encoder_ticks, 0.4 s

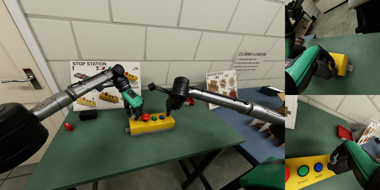R joints 72 76 -60 131 51 -100 92, 451 -316 959, 0 1 -100, 72 -70 0, 8, tips 15 30 125, 16 63 126, 6 44 74, -10 40 66, -22 39 60. L joints 95 -7 -80 44 118 -96 -91, 476 -128 959, -1 -1 -100, 81 58 -1, 10, tips 15 -29 124, 15 -64 126, 6 -44 74, -10 -40 66, -22 -39 59. Torso joints 225. Base. Camera 153 -34 1297, 78 -33 -53, -36 -93 5
2872,2911,1363,3537,2627,911,3091,8,15,30,125,16,63,126,6,44,74,-10,40,66,-22,39,60,3131,1968,1136,2546,3393,956,1017,10,15,-29,124,15,-64,126,6,-44,74,-10,-40,66,-22,-39,59,225,0,0,2048

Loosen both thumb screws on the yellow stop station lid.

2851,3016,1375,3561,2678,1127,2855,0,18,53,116,20,41,116,6,44,69,-10,40,62,-21,39,56,3125,2099,1117,2765,3373,1147,1298,0,17,-53,116,19,-41,117,6,-44,70,-10,-40,62,-21,-40,56,225,0,0,2048
